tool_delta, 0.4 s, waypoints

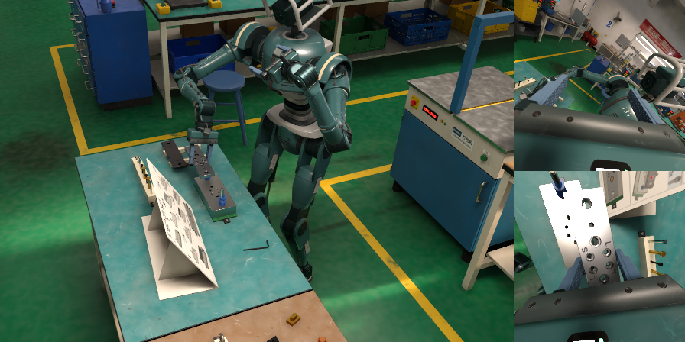R -179 1211 1731, -12 94 -33, -89 -24 -38, 58. L 58 759 1685, -56 11 82, 72 -41 55, 110. Base. Camera 1367, 2 59 81, 100 -4 0

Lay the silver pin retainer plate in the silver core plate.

R563514524499501500490 L500501500500500500500 B500500500
